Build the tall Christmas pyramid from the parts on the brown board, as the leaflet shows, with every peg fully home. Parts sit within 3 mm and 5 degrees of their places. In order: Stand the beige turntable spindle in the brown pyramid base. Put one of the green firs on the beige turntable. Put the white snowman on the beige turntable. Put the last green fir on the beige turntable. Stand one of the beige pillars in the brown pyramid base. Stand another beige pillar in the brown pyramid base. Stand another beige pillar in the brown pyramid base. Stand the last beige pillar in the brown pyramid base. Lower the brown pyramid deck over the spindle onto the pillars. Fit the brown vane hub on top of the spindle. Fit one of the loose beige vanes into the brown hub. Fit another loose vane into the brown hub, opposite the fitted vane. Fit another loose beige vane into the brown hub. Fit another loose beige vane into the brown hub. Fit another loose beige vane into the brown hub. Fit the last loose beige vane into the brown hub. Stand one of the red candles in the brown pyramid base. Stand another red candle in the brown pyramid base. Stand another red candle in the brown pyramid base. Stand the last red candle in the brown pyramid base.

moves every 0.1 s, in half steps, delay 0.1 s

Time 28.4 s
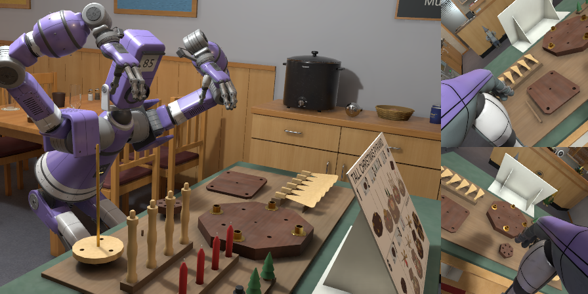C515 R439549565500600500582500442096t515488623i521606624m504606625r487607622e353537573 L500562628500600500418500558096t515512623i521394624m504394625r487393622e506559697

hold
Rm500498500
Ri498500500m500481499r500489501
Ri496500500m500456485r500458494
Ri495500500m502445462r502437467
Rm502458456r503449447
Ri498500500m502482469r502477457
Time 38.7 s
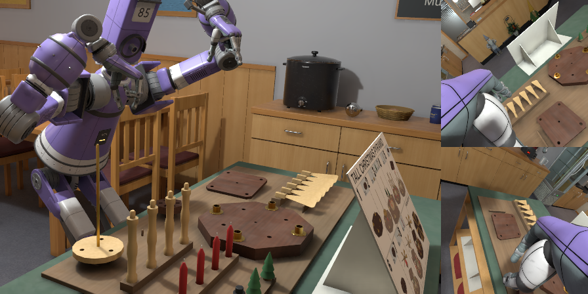C515 R442556555500600500595500532010t515529625i516564626m506544574r490540566e378564524 L507525607500600500420500560072t515512623i516394624m506456574r490460566e510524676

B561466486
B561465486
B559466487
B556468488
B551471489
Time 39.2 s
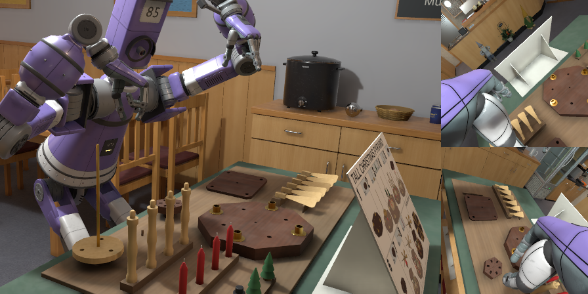C515 R451556519500600500596500527010t515529625i516564626m506544574r490540566e385564492 L518525568500600500423500564072t515512623i516394624m506456574r490460566e525524637

B545474489
B538478491
B529483493
B520488496
B510495498
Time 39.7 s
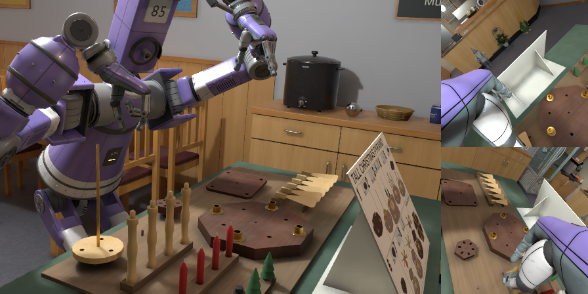C515 R456556494500600500597500524010t515529625i516564626m506544574r490540566e390564469 L525525540500600500425500566072t515512623i516394624m506456574r490460566e534524609

hold
hold
hold
hold
hold
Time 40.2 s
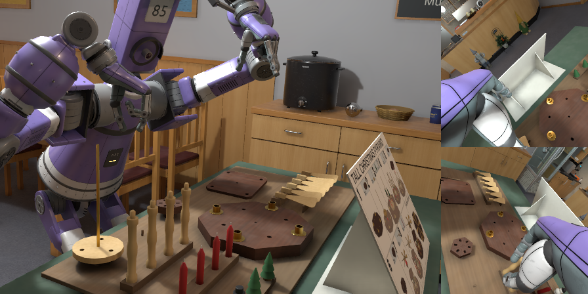C515 R457556492500600500597500523010t515529625i516564626m506544574r490540566e390564466 L526525538500600500425500567072t515512623i516394624m506456574r490460566e535524606

hold
hold
E503504
E518519
E537538
E547548
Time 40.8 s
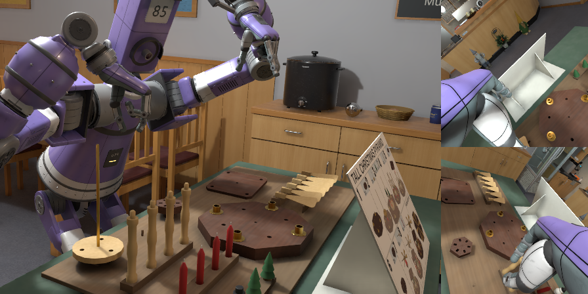C515 R457556491500600500597500523010t515529625i516564626m506544574r490540566e390564466 L526525538500600500425500567072t515512623i516394624m506456574r490460566e535524606

E538539
hold
hold
hold
hold
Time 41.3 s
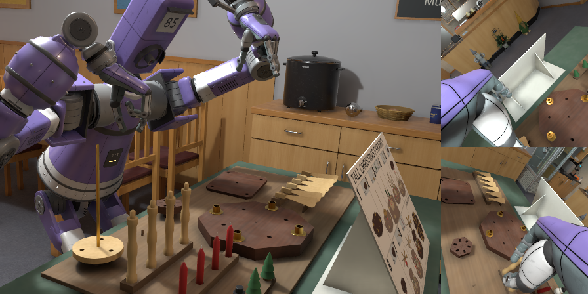C515 R457556491500600500597500523010t515529625i516564626m506544574r490540566e390564466 L526525538500600500425500567072t515512623i516394624m506456574r490460566e535524606

hold
hold
R494496485500504500500e482490502
R489492464503510501500e465484505
R480482436503518501500e458482507
R473476414504526499500e460482508
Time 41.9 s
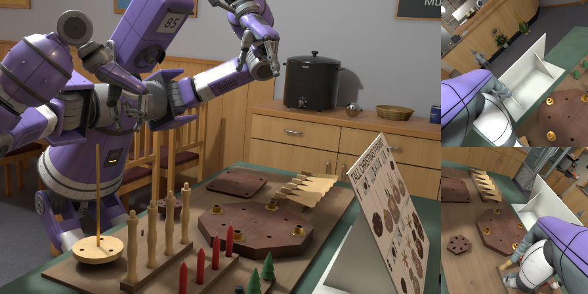C515 R455555486500600501598500518010t515529625i516564626m506544574r490540566e387563466 L526525538500600500425500567072t515512623i516394624m506456574r490460566e535524606

R468470403504534499500e456474511
R467472399506538501500e465476509
R470484411504536499500
R478502430504530499500
R489518459503522501500
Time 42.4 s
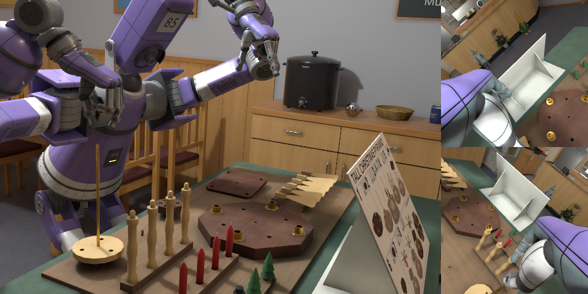C515 R447549463501600506599499489010t515529625i516564626m506544574r490540566e377558469 L526525538500600500425500567072t515512623i516394624m506456574r490460566e535524606

R495524482500514500500
R498518497
hold
R500502500500500500500
hold
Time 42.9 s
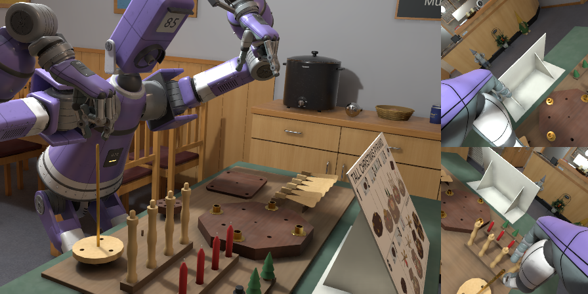C515 R446553459502600507598500480010t515529625i516564626m506544574r490540566e373559470 L526525538500600500425500567072t515512623i516394624m506456574r490460566e535524606

R500502500
R501512502
R501526504
R501542504
R501552504
R502552503
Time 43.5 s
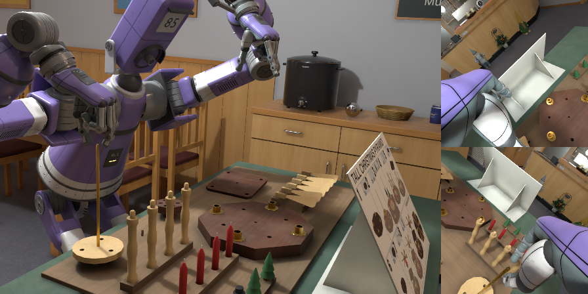C515 R446558460502600507598500480010t515529625i516564626m506544574r490540566e369560472 L526525538500600500425500567072t515512623i516394624m506456574r490460566e535524606

R501546504
R499534503
R498524501
R500514500
hold
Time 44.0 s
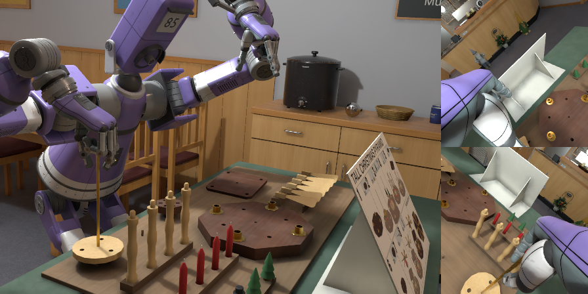C515 R446568460502600507598500480010t515529625i516564626m506544574r490540566e361559476 L526525538500600500425500567072t515512623i516394624m506456574r490460566e535524606

hold
hold
Rt500506500i500494500
hold
Rt500506500i501493500
Rt500506500i501493500
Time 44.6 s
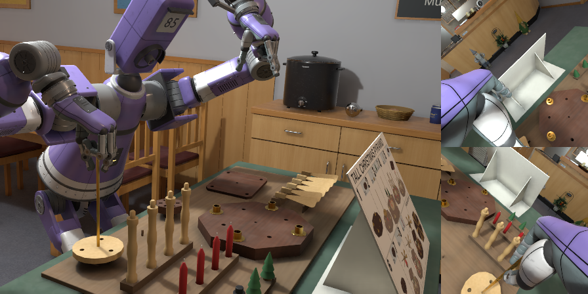C515 R446569460502600507598500480003t515534625i516559626m506544574r490540566e361559476 L526525538500600500425500567072t515512623i516394624m506456574r490460566e535524606

Rt500505500i501493500
Rt500505500i501493499
R500492500t500503499
R500478500t500507497i501492497m500500498r500500498
R500462500m500500497r500500497
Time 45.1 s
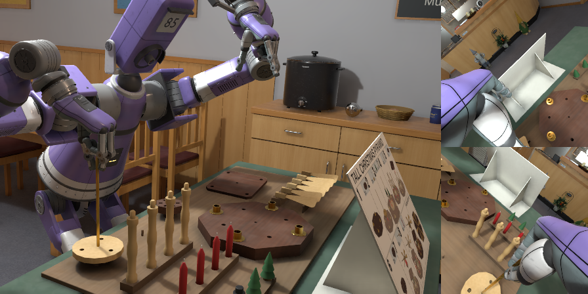C515 R446568460502600507598500480000t515537625i517554626m506544574r490540566e361559476 L526525538500600500425500567072t515512623i516394624m506456574r490460566e535524606

R500452500t501510497i501492497m500500497
R506448513500498500500t501509498i501492498m500500497r500500497
R517450535500494500500
R529452560499488498500m500500497r500500497e549492479
R544458581499482496500
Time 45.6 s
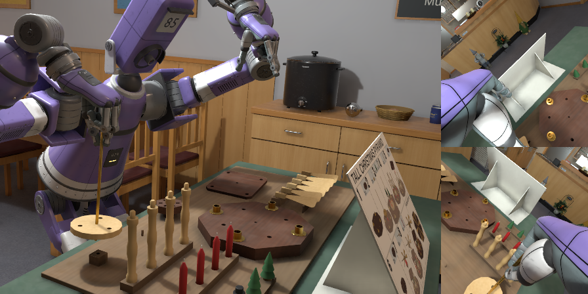C515 R449556465502600507599499483000t515538625i516554626m506544570r490540562e370560471 L526525538500600500425500567072t515512623i516394624m506456574r490460566e535524606

R556462595501480494500m500500497r500501498
R565468598501478494500
R573472595500480493500
R577474590500482493500
R583474589501484494500
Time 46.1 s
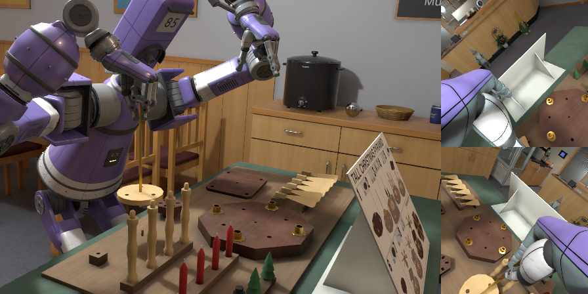C515 R465547489506600507600494500000t515537625i516553626m506544567r490541560e390557466 L526525538500600500425500567072t515512623i516394624m506456574r490460566e535524606

R590478581501488494500
R595482571
R603482565
R608484554499504498500e599462527
R614490543497510499500t503509497i501494498r500501499e593460536
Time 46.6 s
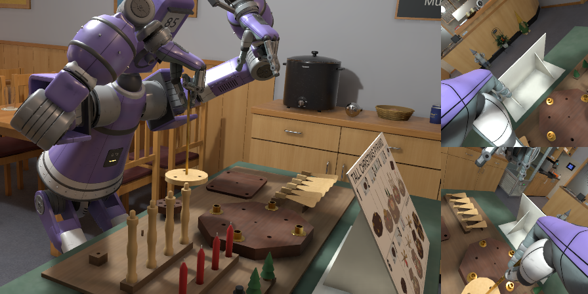C515 R489542508508599508599492507000t514537625i516553626m506544567r490541560e418550467 L526525538500600500425500567072t515512623i516394624m506456574r490460566e535524606

R619498528496516501500
R621506514495522503500
R619518500493526505500
R612536486491528504500
R589552478491526501500
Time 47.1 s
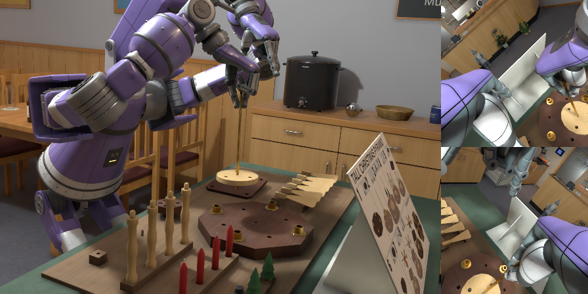C515 R519544513504600502599496491000t516536625i517552626m506544567r490542559e442541479 L526525538500600500425500567072t515512623i516394624m506456574r490460566e535524606

R560566478491518501500
R532566483493510500500
R515552490
R504532495499502498500
R499514498
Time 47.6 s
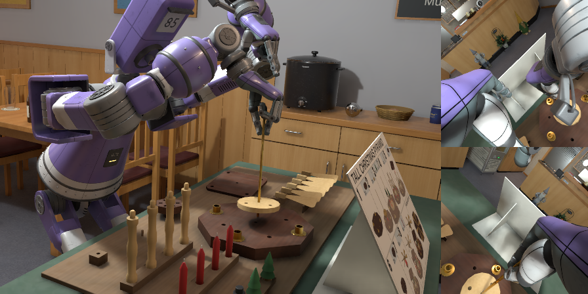C515 R531558509503600496598496480000t516536625i517552626m506544567r490542559e449546482 L526525538500600500425500567072t515512623i516394624m506456574r490460566e535524606

R499504498
hold
hold
hold
R498500501
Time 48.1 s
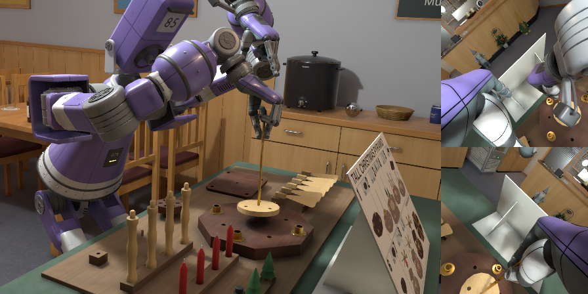C515 R531559509503600496598496479000t516536625i517552626m506544567r490542559e448548482 L526525538500600500425500567072t515512623i516394624m506456574r490460566e535524606

R498502504
R499502506
R499502506
R498502504
R499502503t501511497
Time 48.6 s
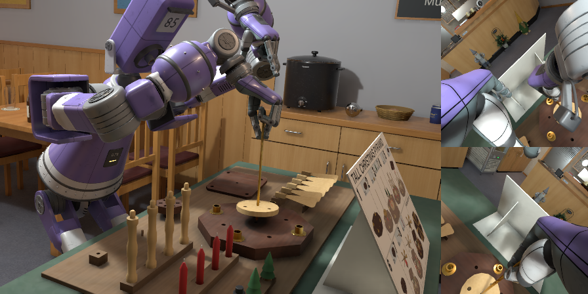C515 R530560510503600496598496479000t516536625i517552626m506544567r490542559e448548482 L526525538500600500425500567072t515512623i516394624m506456574r490460566e535524606

R499502503
R499502506
hold
hold
R500500500
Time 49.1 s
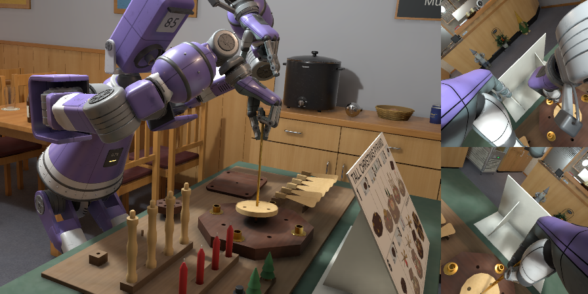C515 R530560511503600496598496479000t516536625i517552626m506544567r490542559e448548482 L526525538500600500425500567072t515512623i516394624m506456574r490460566e535524606

hold
hold
hold
hold
R498500501
R498502501
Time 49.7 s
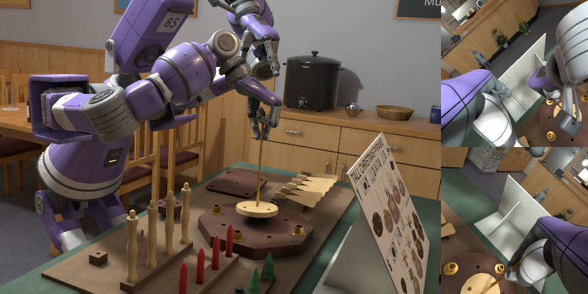C515 R530560511503600496598496479000t516536625i517552626m506544567r490542559e448548482 L526525538500600500425500567072t515512623i516394624m506456574r490460566e535524606

Re496494498
R500502500
R500504500
R500508500
R500506500
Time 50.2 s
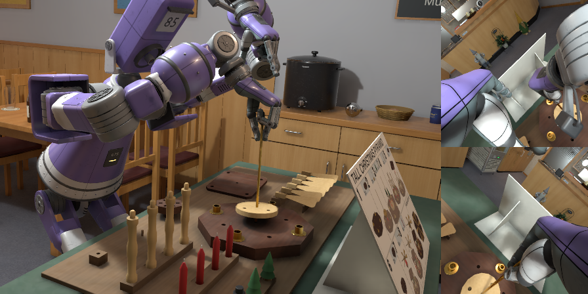C515 R530561511503600496598496479000t516536625i517552626m506544567r490542559e448548481 L526525538500600500425500567072t515512623i516394624m506456574r490460566e535523606

R498504501
hold
R500500500
hold
hold
R500504500
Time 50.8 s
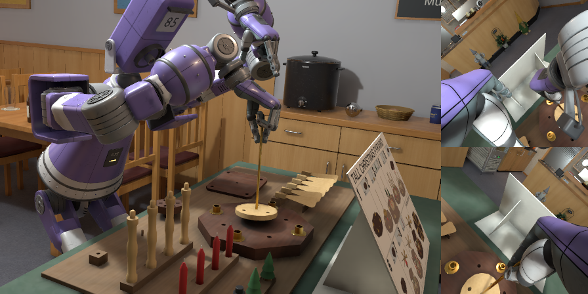C515 R530562511503600496598496479000t516537625i517552626m506544567r490542559e448549481 L526525538500600500425500567072t515512623i516394624m506456574r490460566e535524606

R500508500
R500510500
R500508500
R499506496502496499500
R500504493503492501500
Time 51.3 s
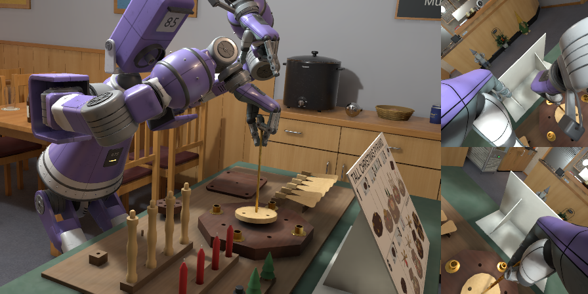C515 R530564511503600496598496480000t516537625i517552626m506544567r490542559e447550481 L526525538500600500425500567072t515512623i516394624m506456574r490460566e535523606

R500502490506490501500
R500502490506488501500
R501502487506488501500
R500502490506490501500
R500502490504490499500
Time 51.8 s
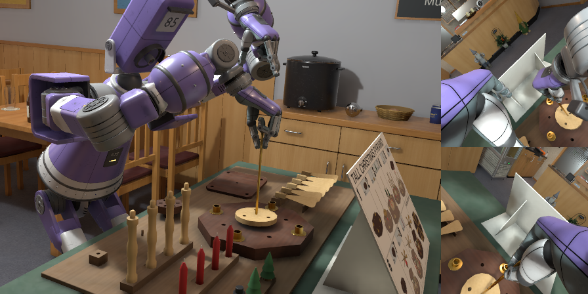C515 R530565508502600501599498489000t516537625i517552626m506544567r490542559e446552479 L526525538500600500425500567072t515512623i516394624m506456574r490460566e535523606

R500502490504490499500
R500502490506490501500
R500502490506490501500
hold
hold
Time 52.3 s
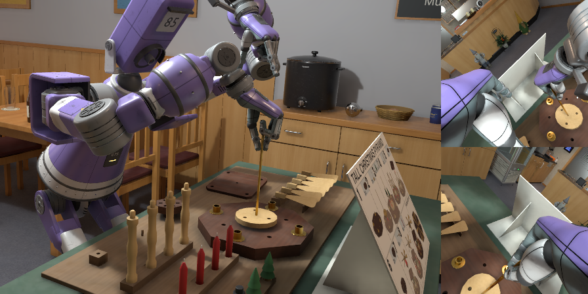C515 R530566506502600506600498498000t516537625i517552626m506544566r490542559e445554479 L526525538500600500425500567072t515512623i516394624m506456574r490460566e535523606

hold
R500502500t500505498i500497499 L504516502499502498500e503506515
Rt500499500i500501500 L508534504499504498500e507512532
L514560510498508497500e518532544
R500498500t500499500i500502501 L518580512494510495500e525554551
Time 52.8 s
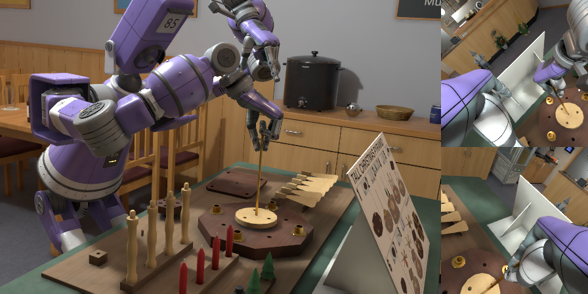C515 R530566506502600506600498498000t516535625i517552626m506544567r490542559e445555478 L527530538501600500427501568072t515512623i515394624m506456574r490460566e536525609

R502484499t500499500i499504501 L523602516493514493500e527572564
R501464497t500498500i499505501 L526612516490518492500
R498436497t500494499i499510499m500500503r500499503 L525614519490520492500
R498424494501506502500t500490499i499514499m500500505r500499505 L524614517490520492500
R498436482501522502500t500492499m500500502r500499505e502450511 L526612516490518492500
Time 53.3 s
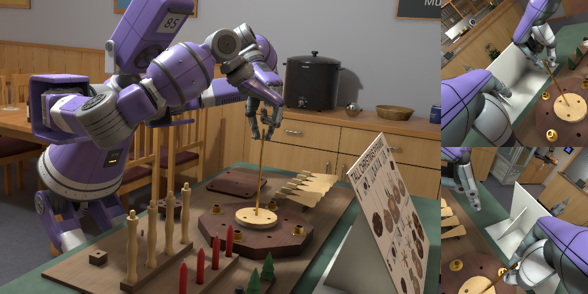C515 R530557505502600506600498497005t515531625i516558626m506544568r490542560e446551480 L533557542507599491438511578072t515512623i515394624m506456574r490460566e541543626

R499460467500538500500t499496500m500500502r500499504e496460505 L526612516488518494500
R499490445500552500500i500502500m500500502e488478496 L524612517488518494500
R497516429503562501500m500499503 L524610517488518494500
R496534420503564501500t500501500m500500502r500500501 L523596516491514494500
R498548419502562499500m500500502 L518582512493512497500
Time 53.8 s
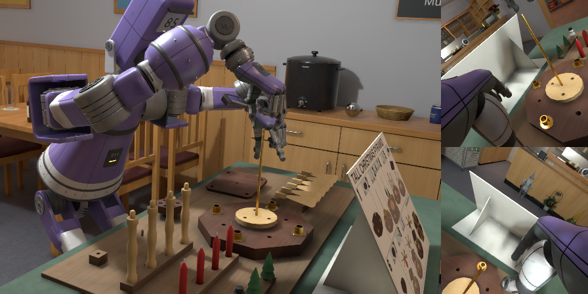C515 R530552493504600507590499457016t515525625i515569625m506543572r490540565e445543480 L540586546511597480452523585072t515512623i515394624m506456574r490460566e537559647

R499556418502560499500 L515558507494508499500
R499562418502560499500 L512540506
R499568418500560500500 L505522504
R500568422500558500500 L501508502500500500500
R501574424500558500500e513522505
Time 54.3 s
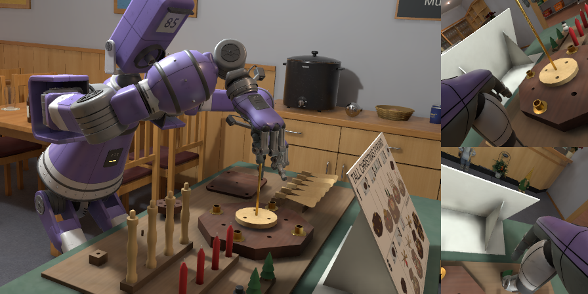C515 R529567471508600505555500416015t515525625i515569625m506543574r490540566e443549478 L543597548511597477456526586072t515512623i515394624m506456574r490460566e533563655

R502576428500556500500e513520508
R502580433499556498500e521526512
R501582438501554497500
R503580452501548497500
R505572465499540498500
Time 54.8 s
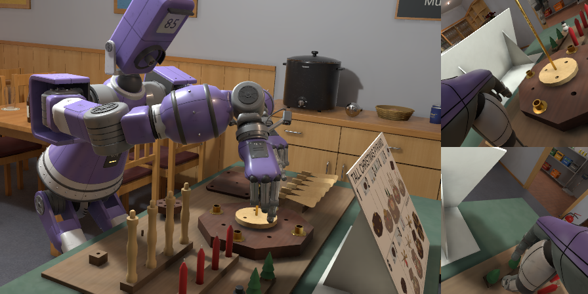C515 R530588453511599502507501400015t515525625i515569625m506543574r490540566e448555481 L543597548512597477456526586072t515512623i515394624m506456574r490460566e533563655

R505556482497528499500
R504540492500516500500
R503522498500508500500
hold
hold
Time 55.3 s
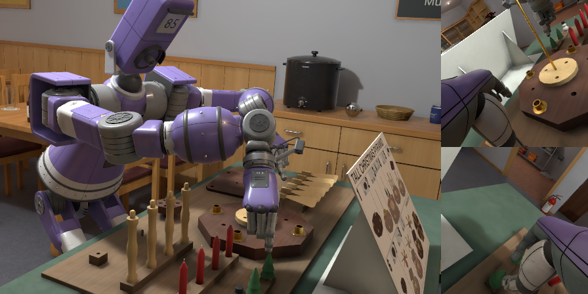C515 R531599450511599500489501401015t515525625i515569625m506543574r490540566e454561485 L543597547511597477456526586072t515512623i515394624m506456574r490460566e533563655

hold
hold
R500514500
R501530502499500498500
R503540501
R504542499
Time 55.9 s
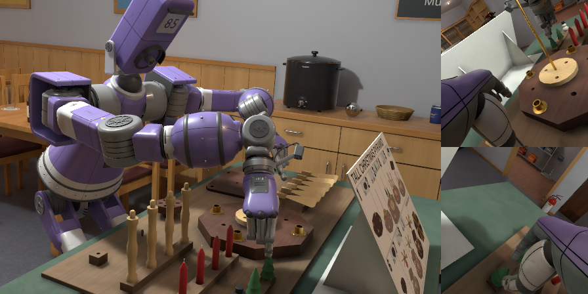C515 R531603450512599499489500401015t515525625i515569625m506543574r490540566e453563485 L543597547511597477456526586072t515512623i515394624m506456574r490460566e533563655

R504538499
R503528501
R503516501
hold
R500500500
